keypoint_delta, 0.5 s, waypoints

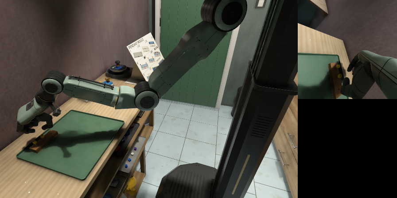R -475 514 572, -10 96 26, -93 0 -36, 12, tips 22 34 129, 24 78 130, 8 52 89, -13 48 80. Base. Camera 585, -1 54 84, 100 2 0

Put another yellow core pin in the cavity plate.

R502533497496500498504501502t500503499i500496499m500500499r500500499 B500500500
